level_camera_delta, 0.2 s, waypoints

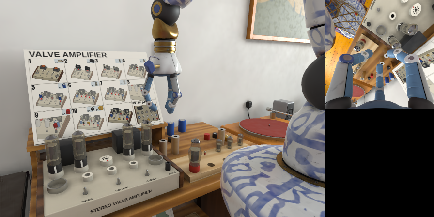R 6 141 572, 0 100 0, -59 0 81, 39, tips 0 -27 147, 24 14 146, -24 14 147. Base. Camera 1151, 0 25 97, 100 -1 0

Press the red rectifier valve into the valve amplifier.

R538507490500592500499i500500500m500500500 B500500500
